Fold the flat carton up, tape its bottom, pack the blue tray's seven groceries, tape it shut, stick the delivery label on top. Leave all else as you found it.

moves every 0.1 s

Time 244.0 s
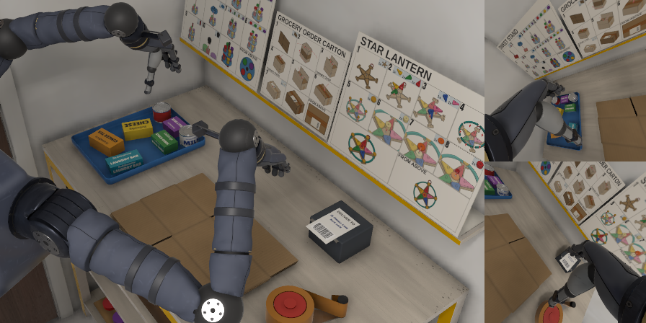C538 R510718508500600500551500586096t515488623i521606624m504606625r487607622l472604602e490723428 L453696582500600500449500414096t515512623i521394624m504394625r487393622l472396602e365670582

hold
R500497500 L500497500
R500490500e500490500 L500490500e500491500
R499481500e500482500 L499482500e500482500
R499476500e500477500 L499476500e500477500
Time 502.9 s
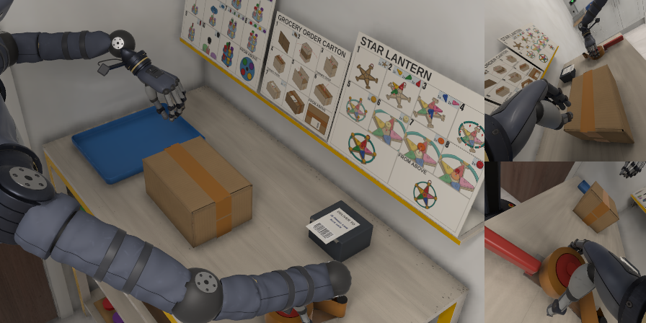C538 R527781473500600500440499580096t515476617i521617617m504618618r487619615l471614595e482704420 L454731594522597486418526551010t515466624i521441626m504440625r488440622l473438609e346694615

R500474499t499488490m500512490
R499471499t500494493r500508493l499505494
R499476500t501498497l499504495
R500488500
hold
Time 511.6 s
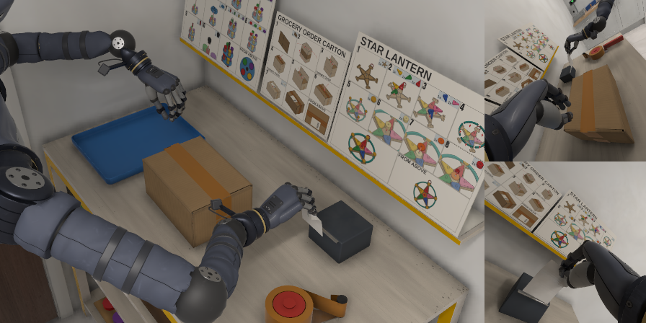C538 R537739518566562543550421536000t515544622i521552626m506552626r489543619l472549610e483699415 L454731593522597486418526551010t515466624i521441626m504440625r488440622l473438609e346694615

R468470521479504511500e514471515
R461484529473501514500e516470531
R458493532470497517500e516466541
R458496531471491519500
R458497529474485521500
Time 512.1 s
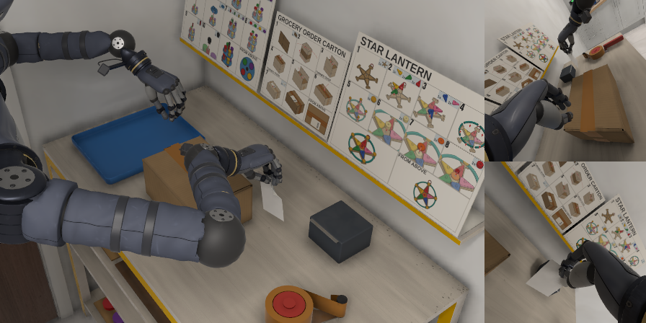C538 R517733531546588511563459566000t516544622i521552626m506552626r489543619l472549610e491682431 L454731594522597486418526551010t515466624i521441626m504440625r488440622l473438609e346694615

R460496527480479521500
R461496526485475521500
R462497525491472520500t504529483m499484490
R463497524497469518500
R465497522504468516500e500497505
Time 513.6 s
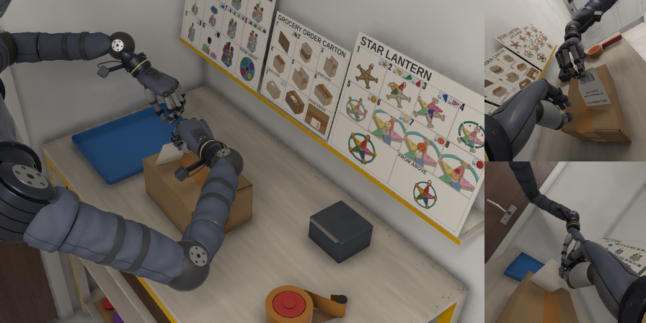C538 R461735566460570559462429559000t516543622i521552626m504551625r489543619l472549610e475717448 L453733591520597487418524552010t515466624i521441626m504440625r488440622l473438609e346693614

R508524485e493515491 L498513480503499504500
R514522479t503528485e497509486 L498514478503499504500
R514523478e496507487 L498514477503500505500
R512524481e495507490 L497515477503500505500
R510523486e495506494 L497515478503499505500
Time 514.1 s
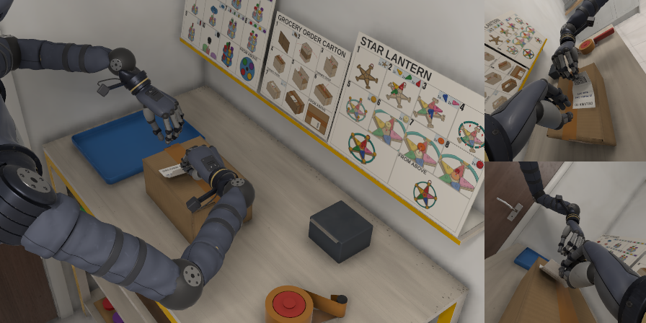C538 R468747555460569560462428558000t516543622i521552626m504551625r489543619l472549610e472723442 L451741580512599493416514552010t515466624i521441626m504440625r488440622l473438609e349696614

R507520490 L497514481502499504500
R504515493 L498510485502500503500
R503509495 L499506490501500502500
R502507497t502528485i497473485r500498499
L500501500
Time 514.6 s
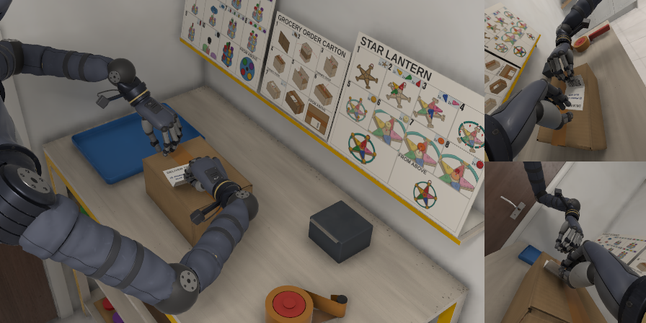C538 R469752553460569560461428557000t516543623i521552626m504551625r488546621l472549610e470725441 L450745574508600495415509552010t515466624i521441626m504440625r488440622l473438609e351699613

Rr501495497
hold
L501500500
hold
L502501500
Rt501528486r501495497 L502501501
hold
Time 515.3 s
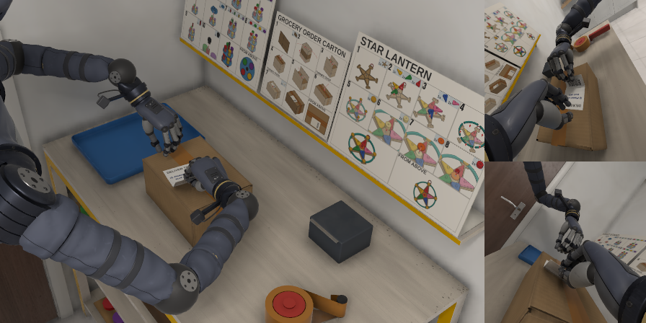C538 R469752553460569560461428557000t516543623i521552626m504550625r488545620l472549610e470725441 L451745574508600495415509552010t515466624i521441626m504440625r488440622l473438609e352699613

hold
L501501499
L503505497
Rr502494497 L505510493
L507515490
L509518489
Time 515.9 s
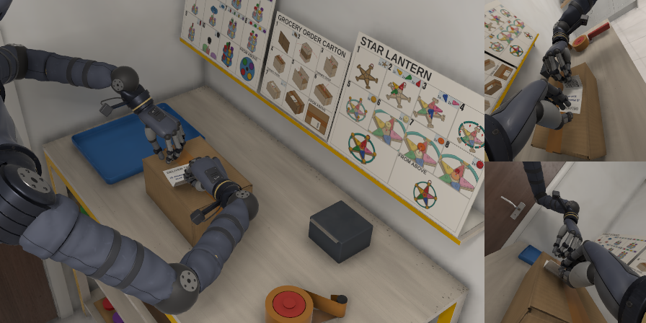C538 R469752553460569560461428557000t516543623i521552626m504550625r489545620l472549610e470725441 L453750571508600495415509552010t515466624i521441626m504440625r488440622l473438609e354702612

L507518492
Rt500527485m502487492 L504516495
L502512498
L501508500
hold
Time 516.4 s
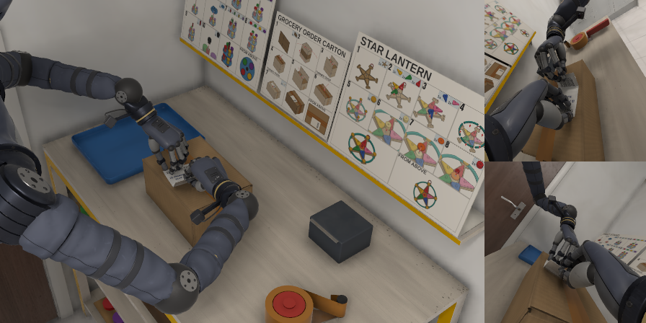C538 R469752553460569560461428557000t516543623i521552626m502550624r489545620l472549610e470725441 L454756569508600495415509552010t515466624i521441626m504440625r488440622l473438609e356706610

R501504500500500500500
hold
Rt499527486m503488493r501494496
Rt499521491i497479490m503490495r501495497
Rt499507497i499493497m500497498r500498499
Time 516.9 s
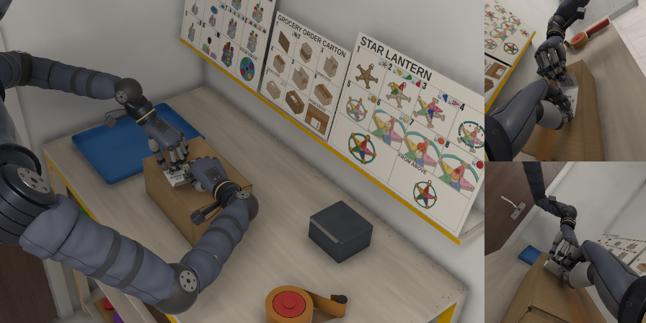C538 R469752553460569561461427556000t516542623i522552626m504550625r489545620l472549610e470725441 L454756569508600495415509552010t515466624i521441626m504440625r488440622l473438609e356706610

Rt500499500i500501500m497500500r500501500l500501500
Rt500498500i500502500m499502500r500502500l500503500
Rt500496500i500503499m499503499r500503500l500504500
Rt499495500i500503499m499504499r500504500l499505500 Lt500501501
Rt499489502i500508500m500509500r499514502l500509500
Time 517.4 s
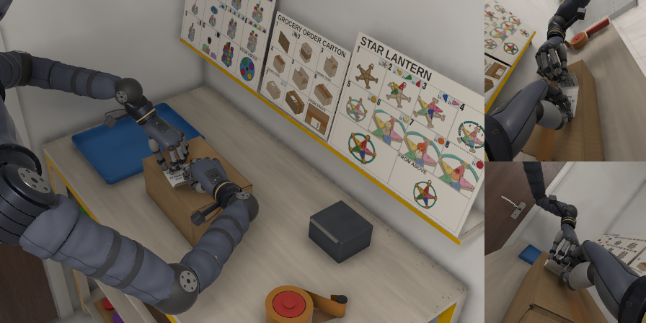C538 R469753553460569560461428557001t516539622i522556625m501555624r489549620l472553609e470725441 L454756569508600495415509552011t515466624i521441626m504440625r488440622l473438609e356706611

Rt498487502i499506500m500507501r499512501l500510500
R501500501t498488502m502504501r499508501l501507500
Rt498490502i499500500r499504500l501504500
R501500501t497488501i500503500m501503500r500506500l500506500
R504499497m501504500
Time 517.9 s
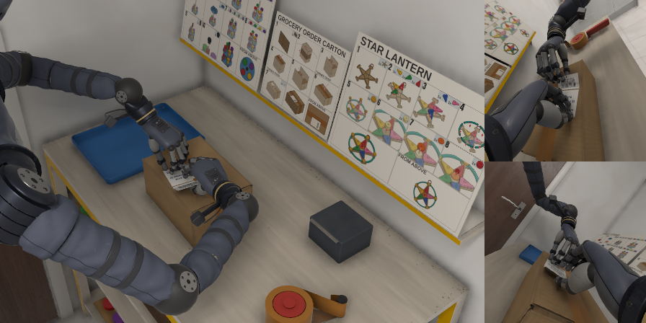C538 R469752552460569560461428557023t516524625i521562625m503562625r488563621l472565610e470725441 L454756569508600495415509552010t515466625i521441626m504440625r488440622l473438609e356706611

R509496491500501500500t497491500i500505500m501505500r500506500l500506500
R516487479500508500500t497483499i500512500m501512500r500511500l501511500 Lt500501500
R519479467500515500500t497490499i500505500m501505500r500505500l500505500e502493448 Lt499503500
R517473454500521500500t499483498i500511500m500511500r500511500l500511500 L499502499t499505500
R512469447500525500500t500478497i500515500m500515500r500514500l500515499 L499500499t498507501
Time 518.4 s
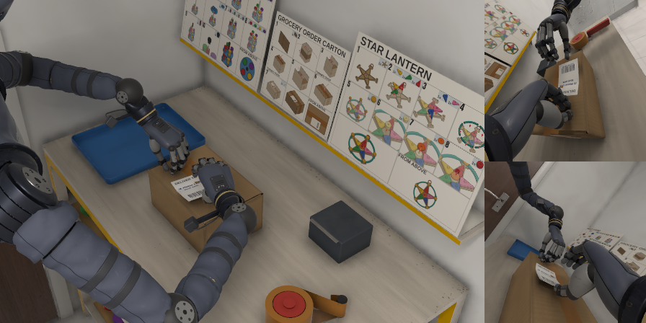C538 R478743537476569568476428565050t513508624i521574626m504574625r488575622l472577610e470723421 L455756569508600495415509552007t516463623i521441626m504440625r488440622l473438609e356706610

R506469445500525500500t501480499i500523500m500523500r500521501l500521497 L499495500
R503471449500523500500t502491501i500519500m500519500r500518500l500516497e485469430 L500490500t499506501
R502476458500519500500t501501502r500512500e487468445 L507491496t500501500
R502482469500514500500l500503499 L515497490t500498500
R501491484500508501500 L519500487
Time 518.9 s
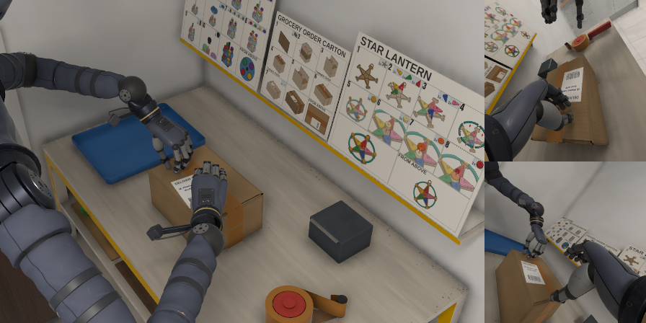C538 R480730515501570572501428570084t514497624i521596626m504596625r488596622l472596607e462708388 L458753566508600495415509552012t515468624i521441626m504440625r488440622l473438609e360706610

R501498495 L519501487
R500501500500500500500 L512504492
L503507497
Rt501501500 L499509500
L499507500
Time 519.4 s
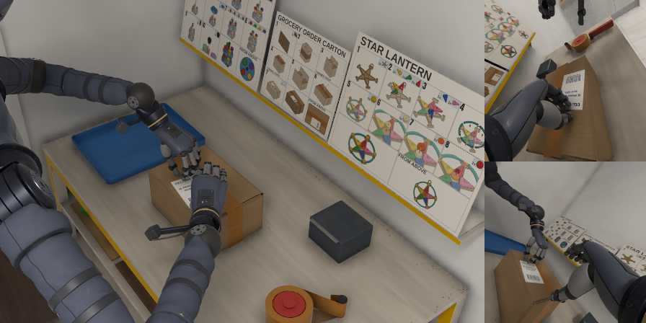C538 R480730514502570572501428570083t515498624i521596626m504596625r488596622l472597606e462707387 L462756563508600495415509552011t515466624i521441626m504440625r488440622l473438609e365709608

L500498500
L501491499
R501500500 L506491493
L510496486
L512499482
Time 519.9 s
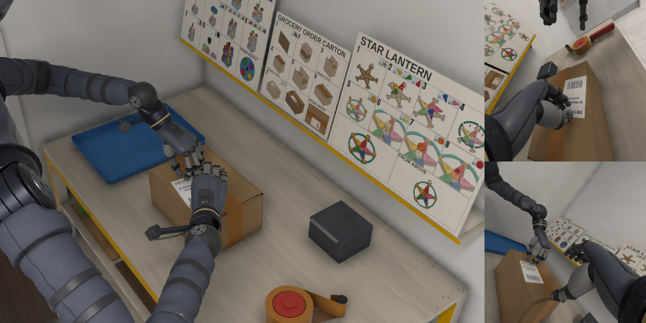C538 R480730514502570572501428570083t515498624i521596626m504596625r488596622l472597606e462707387 L465753559508600495415509552011t515466624i521441626m504440625r488440622l473438609e368710607

L511500483
L507504489
L502507496
L500509500
L499507501
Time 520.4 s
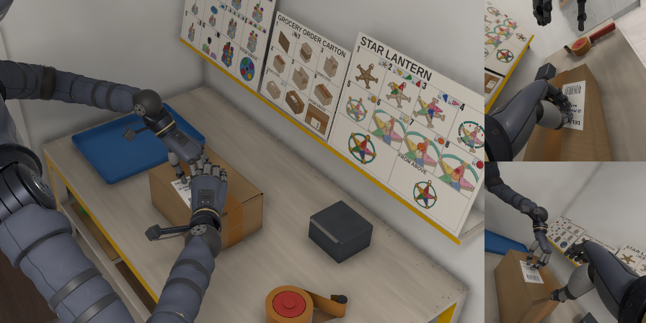C538 R480730514502570572501428570083t515498624i521596626m504596625r488596622l472597606e462707387 L468756555508600495415509551011t515466624i521441626m504440625r488440622l473438609e372713604

L500498500e501496502
L499490501
L497481506
L492476512t500504500i500496500m500496500r500496500l500496500
L486470519t500513500i500487500m500487500r500490500l500490500
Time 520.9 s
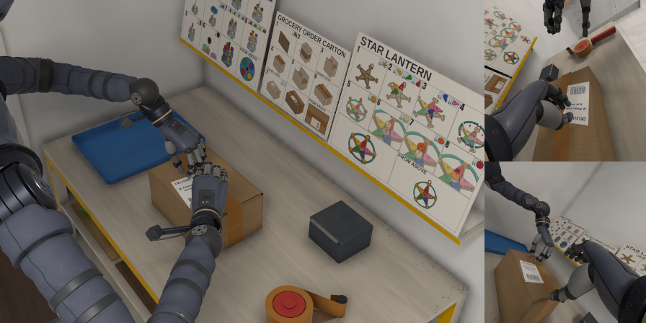C538 R480730514501570572501428569083t515498624i521596626m504596625r488596622l472597606e462707387 L465747559508600495415509552014t515468624i521439626m504439625r488438622l473436609e371709607

L483466524t500520500i500480500m500482500r500484500l499484501
L482470525t500522500i500478500m500479500r500479500l499479500
L483476525m500485500r500484500l500484500
L483479525r500490500
L484480525r500496500
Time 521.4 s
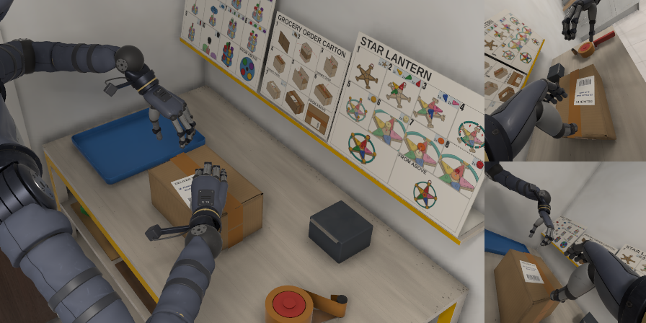C538 R480730514501570572501428569083t515498624i521596626m504596625r488596622l472597606e462707387 L456733572508600495415509551061t515491624i521415626m504415625r488415622l472412609e359698614

R500500500 L486482521
L490487516
L494493508
hold
L500500500
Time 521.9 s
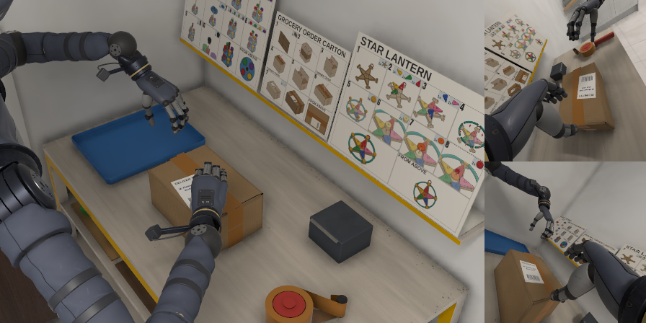C538 R480730514501570572501428570083t515498624i521596626m504596625r488596622l472597606e462707387 L452728578508600495415509552062t515492624i521415626m504415625r488414622l472412609e353694615

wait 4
L499500500
hold
hold
hold
L503504495t500491500i500508500m500508500r500508500l500507500
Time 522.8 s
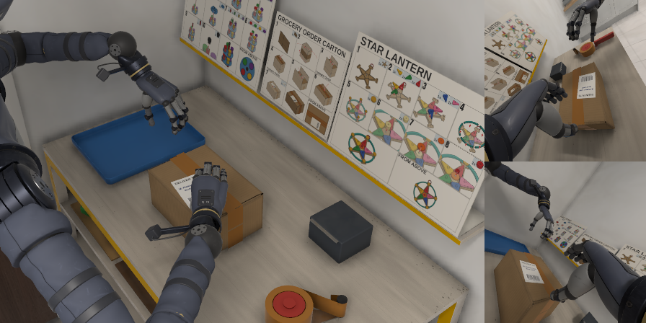C538 R480730514502570572501428570083t515498624i521596626m504596625r488596622l472597606e462707387 L452728578508600495415509551062t515492624i521415626m504415625r488414622l472412610e353694615

L507508490501500500500t500487500i500511500m500512500r500512500l500511500
L508510488i500511500m500512500r500512500l500510499
L508511488501501500500t500489500i500512500m500512500r500512500l500509499
L510514485t500490500i500513500m500512500r500512500l500511500
L513516481t500490500i500513500m500512500r500512500l500512500
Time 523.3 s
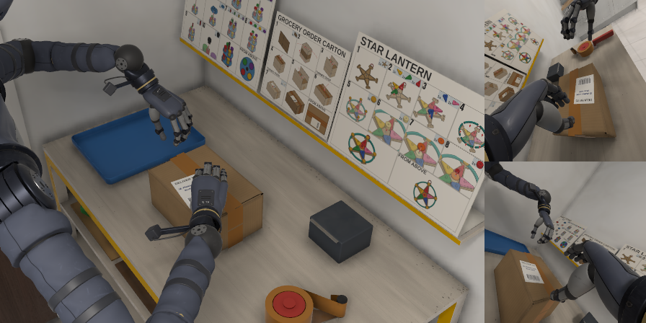C538 R480730514502570572501428570083t515498624i521596626m504596625r488596622l472597606e462707387 L457735571507600496415508552025t515474625i521434626m504434625r487434622l473430609e359698614

L514518479t500490500i500507500m500505500r500506500l500510500
L514519479501499500500t500496500i500505500m500505500r500505500l500505500
L514518480t500496500l500503500
L513518480500498500500t501497499i500504499
L513518480t501489497i500506498m500504499
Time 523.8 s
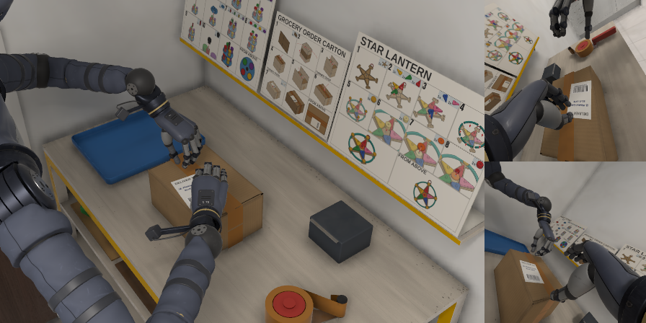C538 R480730514502570572501428570083t515498624i521596626m504596625r488596622l472597606e462707387 L464745559507600497414508551010t515466624i521442625m504441625r487440622l473438609e369706609

L513517480499498499500t500499500i500500499m500500499
L511514483499498499500m500499500
L508512487499498500500i500497501e510507494
L508510489
L507509490500498500500
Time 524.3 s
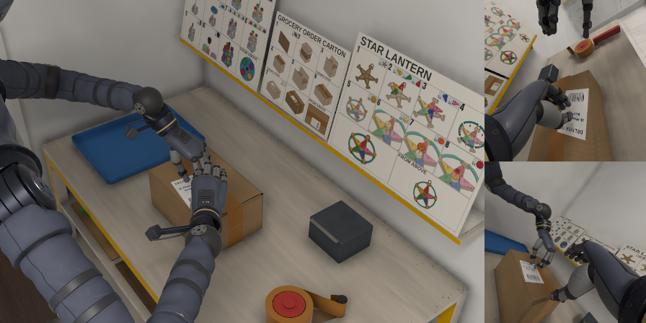C538 R480730514502570572501428570083t515498624i521596626m504596625r488596622l472597606e462707387 L470752551507600496413509548010t515465624i521441625m504440625r487440622l473438609e376712604

L504509494
L501510498
L500510500
L500508500
L500498500
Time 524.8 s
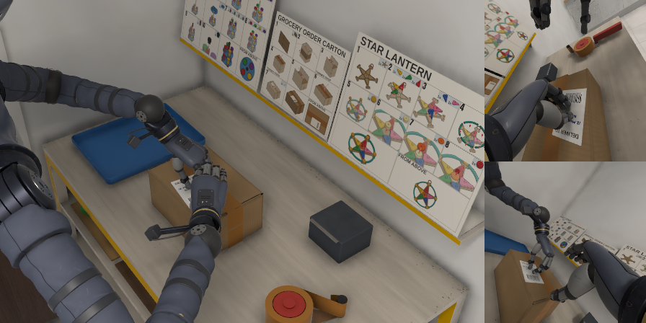C538 R480730514502570572501428570083t515498624i521596626m504596625r488596622l472597606e462707387 L471756550508600496412509547010t515465624i521441625m504440625r487440622l473438609e377714602

L500492499
L505492492
L509496485
L510499481
L510500482
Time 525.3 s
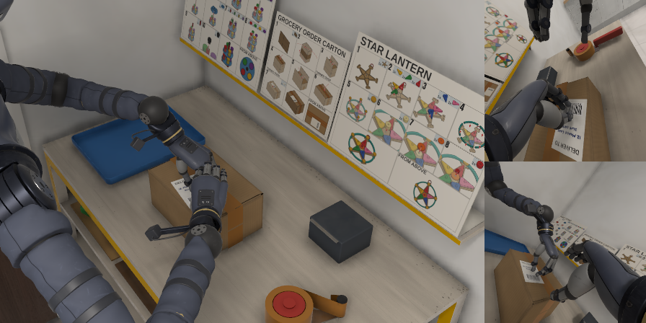C538 R480730514502570572501428570083t515498624i521596626m504596625r488596622l472597606e462707387 L474753545507600496412508547010t515466624i521441625m504440625r487440622l473438609e381715600

L506503489
L502507496
L500509500
L499507500
L499499500
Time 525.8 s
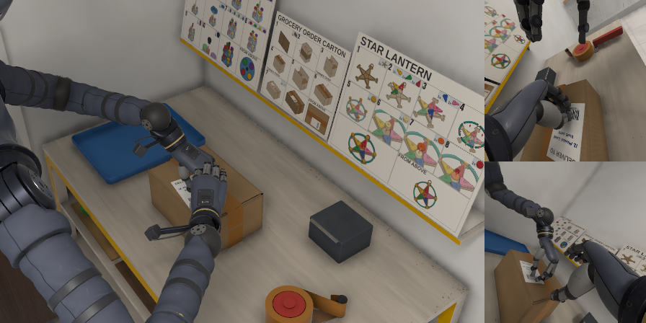C538 R480730514502570572501428570083t515498624i521596626m504596625r488596622l472597606e462707387 L475756542508600496412509547009t515465624i521441625m504440625r487440622l473438609e383717598

L500491501
L498480507
L493473514t500504500i500496500m500496500r500496500l500496500
L487469521t500513500i500487500m500488500r500488500l499488500
L484467527t500520500i500480500m500485500r500481500l499483500
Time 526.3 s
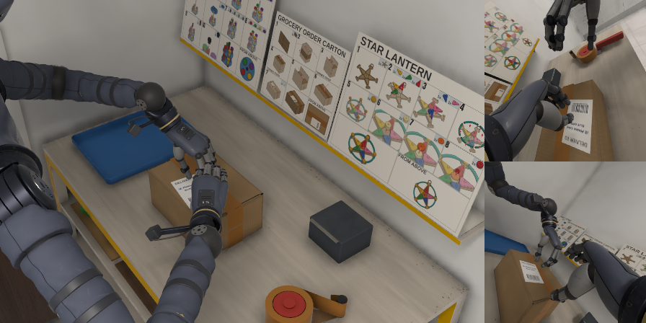C538 R480730514501570572501428569083t515498624i521596626m504596625r488596622l472597606e462707387 L472743549508600496412509547024t515472625i521434625m504433625r487433622l472431609e381712603

L483471529t500523500i500477500m500482500r500478500l499481501
L483476530m500484500l501487500
L483479530i500492500
L484480529l501496499
L486483523
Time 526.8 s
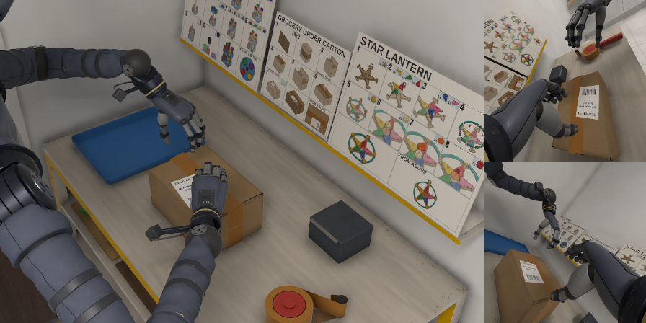C538 R480730514501570572501428569083t515498624i521596626m504596625r488596622l472597606e462707387 L463732563508600496412509547062t515492624i521415626m504415625r487415622l473415609e369702611

L490487517
L495494510
hold
hold
L500500499
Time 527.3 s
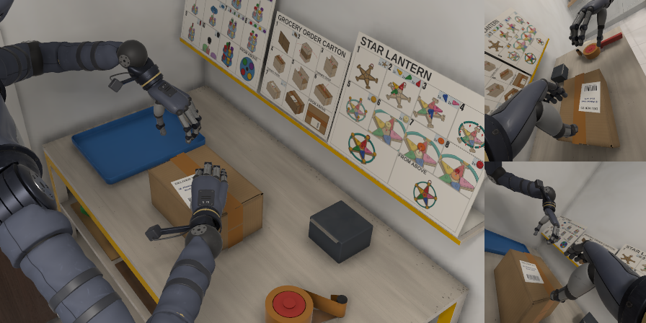C538 R480731514501570572501428570083t515498624i521596626m504596625r488596622l472597606e462707387 L461728568508600496412508547063t515492624i521414626m504415625r487415622l473412609e365699613

hold
hold
hold
hold
hold
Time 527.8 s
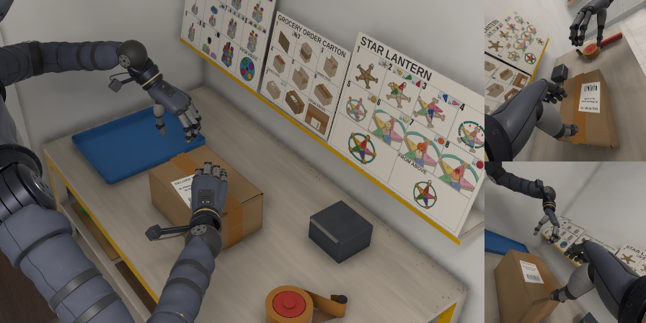C538 R480730514501570572501428570083t515498624i521596626m504596625r488596622l472597606e462707387 L461728568508600496412508547063t515492624i521414626m504415625r487414622l473412609e365699613

hold
hold
hold
hold
hold
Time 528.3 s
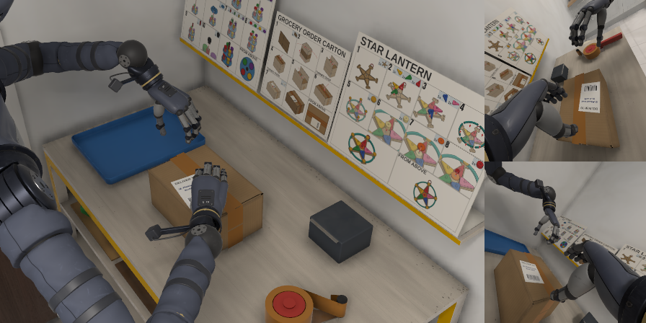C538 R480730514501570572501428570083t515498624i521596626m504596625r488596622l472597606e462707387 L461728568507600496412508547063t515492624i521414626m504415625r487414622l473412609e365699613

done
